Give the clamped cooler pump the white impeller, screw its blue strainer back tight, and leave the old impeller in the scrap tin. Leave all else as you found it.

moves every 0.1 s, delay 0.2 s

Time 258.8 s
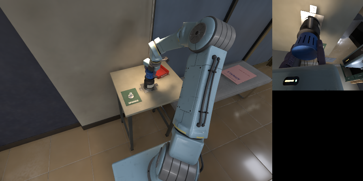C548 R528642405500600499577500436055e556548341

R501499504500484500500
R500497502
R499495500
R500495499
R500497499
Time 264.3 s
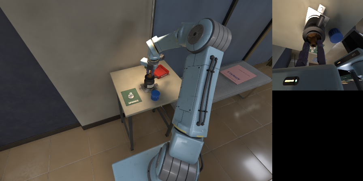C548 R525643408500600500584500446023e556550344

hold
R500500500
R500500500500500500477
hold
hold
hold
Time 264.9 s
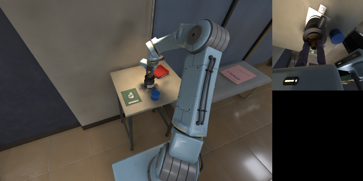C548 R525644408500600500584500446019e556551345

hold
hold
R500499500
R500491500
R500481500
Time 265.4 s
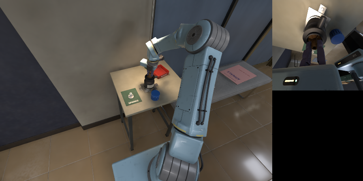C548 R525644408500600500584500446015e556551345

R500475501500501500500e502492491
R502475504500502500500
R511484518500505500500
R519495533500507500500
R524510541500510500500
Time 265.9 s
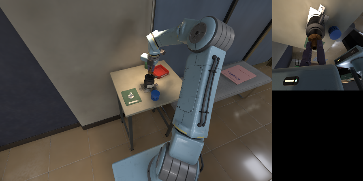C548 R527633411500600500582500443015e556548343

R524519541500511500500
R523525540500512500500
R522528538500512499500
R521530536501511499500
R520531535501510500500
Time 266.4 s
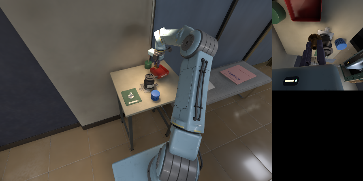C548 R539642433500600499569499427015e557567357

R518531531500508500500
R513527523500506500500
R506516512
hold
R500500500
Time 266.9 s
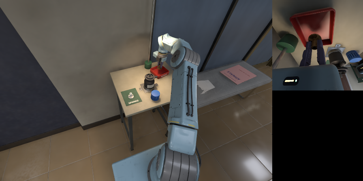C548 R546656446500600499559500419015e555585367

hold
R500502500
R500510499
R501520499
R502523499
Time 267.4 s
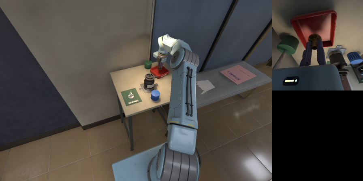C548 R546658447500600500559500419015e555587368

R501520499
R501516499
R500512499
R500506500
R500503500
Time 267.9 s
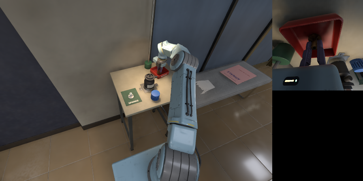C548 R547668446500600500559500419015e556592369

hold
hold
R500503500500500499513
hold
R500503500500500500500
hold
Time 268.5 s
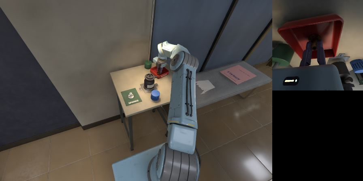C548 R547668446500600500559500419015e556592369

hold
hold
R500496499
R501487498
R500472496
R496460495500501500500
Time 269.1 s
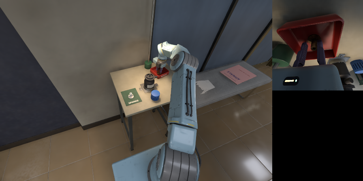C548 R547667446500600499559500419028e556590368

R487456489500502500508
R476462480500503500500e497461483
R468470473500504500500
R464478469500504500500
R460484465500504500500
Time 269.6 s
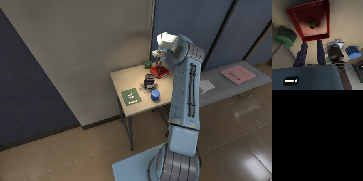C548 R540647439500600500556500417028e555571361

R461489463500504500500
R463493462499505501500
R464497461499505501500
R464500460500505500500
R465503460500505500500
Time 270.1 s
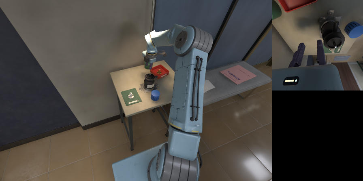C548 R520641419500600500549500413036e548554349

R466507459500505500500
R467510458499504500500e486487488
R469515459499504500500
R472521460500504500500
R477526466500503500500
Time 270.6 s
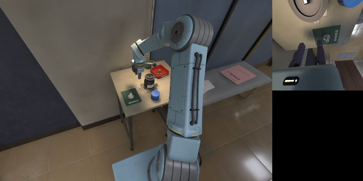C548 R502644396500600500541500409036e539545342

R485530475500502500500
R492525486
R497511495
hold
hold
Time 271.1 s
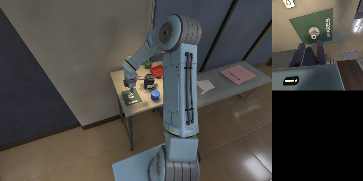C548 R493657382500600500537500407036e532546343

R500511502500501500496
R500522503500501500491
R500523503
R500517503500499500496
R500511503
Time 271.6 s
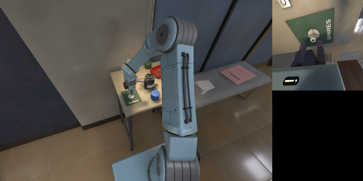C548 R493663383500600500536500407027e531550347

R499508502
R499504501
hold
R500500500
R500500500500500500477
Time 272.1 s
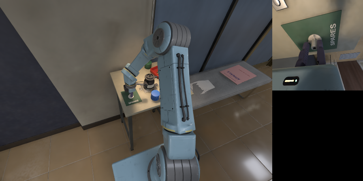C548 R493668384500600500537500407023e530553350

hold
hold
hold
hold
hold
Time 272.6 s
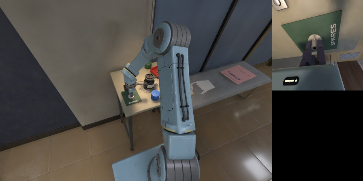C548 R493668384500600500537500407015e530553350

R501494501
R503484502
R510474507
R519467514500498500500
R526464519500497500500
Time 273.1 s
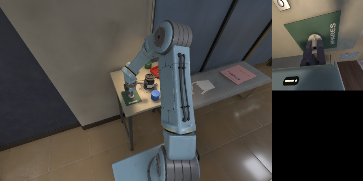C548 R494663385500600500537500407014e533550347

R528464521500496500500
R528467521500496500500
R530467522500496500500
R532468523500496500500
R532471524499496500500
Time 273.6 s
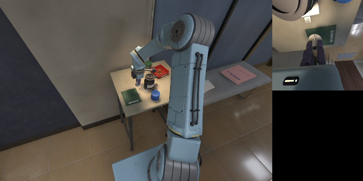C548 R508645396500600500543500410014e545544340

R531479523499497500500
R525493518500498500500
R518500513
R508501506
hold
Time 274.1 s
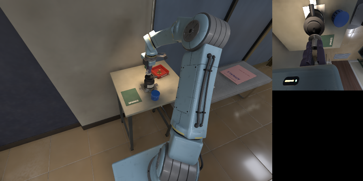C548 R523634407500600500548500412014e552546341

hold
R500504499500497500500
R501508499500495500500
R501509499500496500500
R500507500
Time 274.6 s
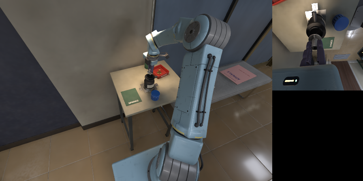C548 R524635408500600500550500414014e552546341

R500506500
R500507500
R500509500
R500510500
R500510500
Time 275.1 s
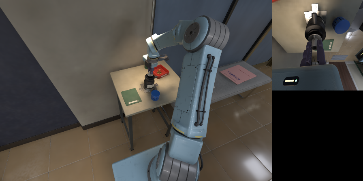C548 R524639408500600500552500415014e553548343

R500508500
R500506500
hold
R500502500
hold
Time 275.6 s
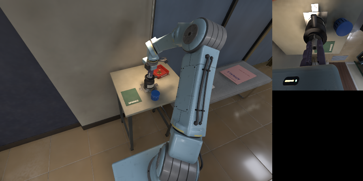C548 R524644408500600500552500415014e553549344

hold
R500501500500500500514
hold
R500500500
hold
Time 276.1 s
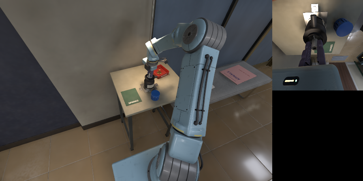C548 R524644408500600500552500415027e553549344

R501496499
R501488498
R503485489500496500500e507490487
R506487474500490500500
R512495463500482500540
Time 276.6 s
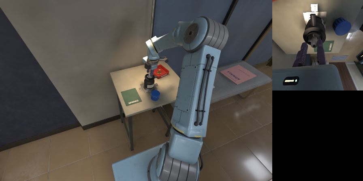C548 R525640405500600500554500416028e554547341

R518507456499475500538
R525519461499470500500
R528528468499469500500
R524532476500473500500
R517533486500480501500
